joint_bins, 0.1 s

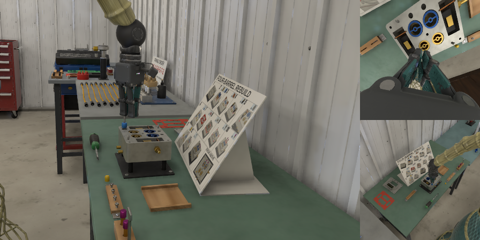R joints 156 9 7 124 -20 -35 63, 600 -216 161, -1 0 -100, -70 -72 1, 5. Torso joints 587. Base. Camera 446 -1247 413, 29 92 -26, 96 -28 6

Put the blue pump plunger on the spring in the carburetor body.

127 128 128 128 128 129 128 1 128 128 128 128
